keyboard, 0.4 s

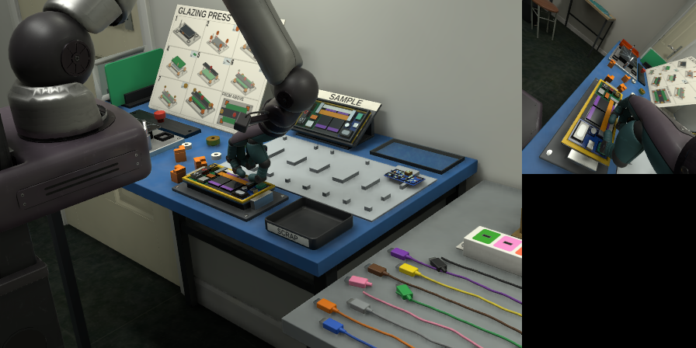R -72 588 1242, -6 100 1, -68 -5 73, 4, tips 18 33 106, 18 61 108, 6 43 74, -10 40 66, -21 39 59. Base. Camera 617, -3 42 91, 100 8 0

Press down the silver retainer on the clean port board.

> f7 s2
